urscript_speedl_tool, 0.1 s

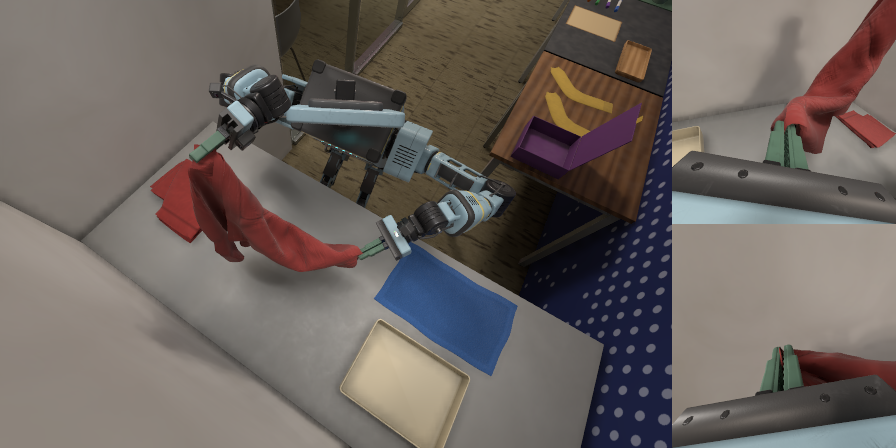R -253 493 374, -62 0 -79, -38 87 31, 3. L 102 789 280, -86 33 -38, -40 1 92, 3. Base. Camera 1907, 3 90 43, 100 -4 0

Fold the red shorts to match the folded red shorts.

speedl(in_tool([0.000, 0.000, 0.000, 0.00, 0.00, 0.00]), a=5) # right
rq_move(247) # right
speedl(in_tool([-0.027, 0.026, 0.044, -0.05, -0.10, 0.03]), a=5) # left
rq_move(255) # left
set_base([0.000, 0.000, 0.00])
